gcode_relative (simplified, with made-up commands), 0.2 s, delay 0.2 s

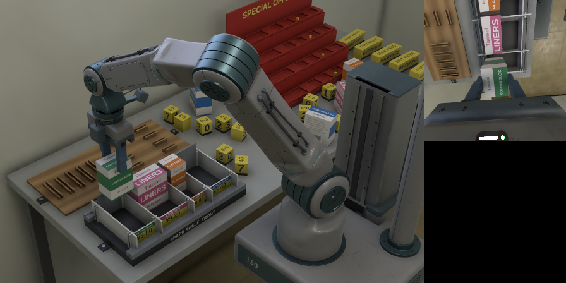R 286 -403 197, -1 0 -100, 1 100 0, 49. Base. Camera 965 612 1115, -57 -58 -58, -72 70 0

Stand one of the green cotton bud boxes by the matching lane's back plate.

G91 G1 X0.5 Y0.0 Z-32.2 A0.0 B0.0 C0.0 S46.5
